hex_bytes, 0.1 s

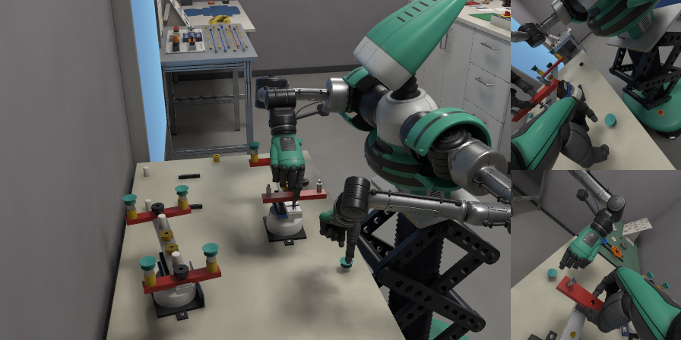R 75 604 1108, -1 100 0, 13 0 -99, 10, tips 16 29 124, 15 63 125, 7 44 63, -10 43 56, -22 42 51. L 183 699 1008, 0 100 0, 11 0 -99, 29, tips 15 -16 124, 15 -77 125, 7 -43 74, -10 -40 66, -21 -39 59. Base. Camera 786, -1 44 90, 100 3 0

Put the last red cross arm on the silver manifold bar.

8007FB8198008007F2FFF800800800800800800800800800800800800800800800800800800800800800B29800800800800800800800800800800800800800800800800800800
